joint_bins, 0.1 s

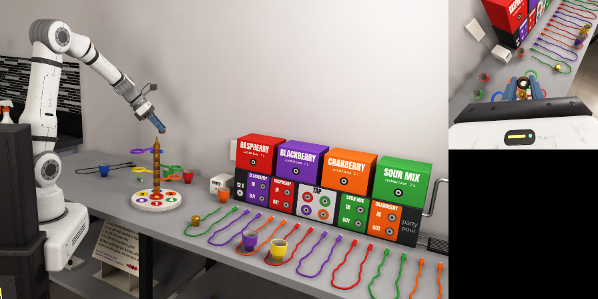R joints 27 7 116 -52 47 -86, 436 -340 1185, 3 -67 -74, -100 -4 0, 26. Torso joints 558. Base. Camera -1110 -522 1518, 97 -5 -26, -4 -100 5

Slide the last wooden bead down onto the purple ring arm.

127 128 128 128 129 129 0 128 128 128 128
